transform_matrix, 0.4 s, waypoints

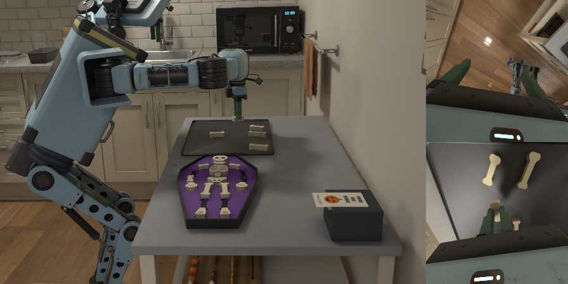R 559 -146 68, 1 0 -100, -12 -99 0, 13. L 376 440 321, 0 0 -100, 0 -100 0, 110. Base. Camera -89 -1840 555, 29 91 -31, 95 -31 -3
right matrix: 0.992 -0.125 0.012 0.559 -0.125 -0.992 -0.001 -0.146 0.012 0.000 -1.000 0.068; gripper: 0.013
left matrix: 1.000 0.001 0.001 0.376 0.001 -1.000 -0.001 0.440 0.001 0.001 -1.000 0.321; gripper: 0.110
base: 0.000 0.000 0.000

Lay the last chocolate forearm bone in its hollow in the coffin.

right matrix: 0.978 0.208 0.002 0.509 0.208 -0.978 0.000 -0.288 0.002 0.001 -1.000 0.069; gripper: 0.010
left matrix: 1.000 0.001 0.001 0.376 0.001 -1.000 0.000 0.441 0.001 0.000 -1.000 0.321
